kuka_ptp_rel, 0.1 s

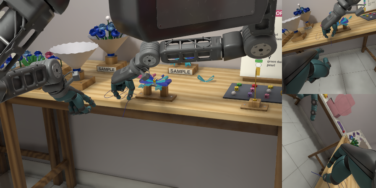R joints 23 29 -59 99 8 -48 8, 504 -51 834, 33 -17 -93, 62 78 7, 11, tips 15 29 125, 15 65 126, 7 44 75, -10 40 66. L joints -1 51 -37 117 49 -48 10, 354 153 840, -23 -19 -95, -81 57 9, 0, tips 30 -82 89, 27 -143 97, 5 -40 64, -10 -38 59. Torso joints 449. Base. Camera -772 504 1348, 84 -41 -34, -46 -89 -6

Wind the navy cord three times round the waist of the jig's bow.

R: PTP_REL {A1 -0.73, A2 -0.92, A3 -0.40, A4 -0.72, A5 -3.47, A6 -0.31, A7 0.49}
R: GRIP(10.9)
L: PTP_REL {A1 -0.08, A2 0.11, A3 0.04, A4 0.06, A5 0.03, A6 0.04, A7 0.01}
L: GRIP(0.5)
